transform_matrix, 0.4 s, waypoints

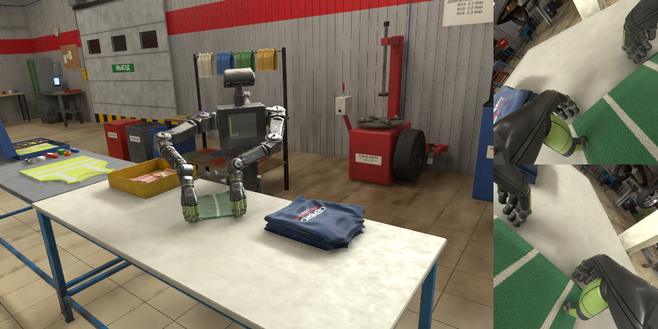R 602 -310 17, -6 -1 -100, 99 13 -6, 46, tips 14 16 125, 21 77 125, 4 77 125, -13 78 122, -28 80 110. L 600 -119 16, -6 0 -100, -99 8 6, 46, tips 15 -16 124, 21 -77 125, 4 -77 125, -12 -78 122, -28 -80 109. Base. Camera 2190 -233 729, -95 11 -29, 13 99 -6
right matrix: -0.126 0.990 -0.063 0.602 0.992 0.126 -0.009 -0.310 -0.001 -0.064 -0.998 0.017; gripper: 0.046; thumb: 0.014 0.016 0.125; index: 0.021 0.077 0.125; middle: 0.004 0.077 0.125; ring: -0.013 0.078 0.122; little: -0.028 0.080 0.110
left matrix: -0.079 -0.995 -0.064 0.600 -0.997 0.079 0.004 -0.119 0.001 0.065 -0.998 0.016; gripper: 0.046; thumb: 0.015 -0.016 0.124; index: 0.021 -0.077 0.125; middle: 0.004 -0.077 0.125; ring: -0.012 -0.078 0.122; little: -0.028 -0.080 0.109
base: 0.000 0.000 0.000

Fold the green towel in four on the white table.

right matrix: -0.126 0.989 -0.073 0.600 0.992 0.126 -0.008 -0.311 0.001 -0.074 -0.997 0.011; gripper: 0.038; thumb: 0.015 0.022 0.125; index: 0.021 0.072 0.125; middle: 0.004 0.072 0.125; ring: -0.013 0.072 0.121; little: -0.028 0.076 0.110
left matrix: -0.079 -0.994 -0.079 0.599 -0.997 0.079 0.012 -0.118 -0.006 0.080 -0.997 0.011; gripper: 0.039; thumb: 0.015 -0.021 0.124; index: 0.021 -0.073 0.125; middle: 0.004 -0.072 0.125; ring: -0.012 -0.073 0.122; little: -0.028 -0.074 0.109
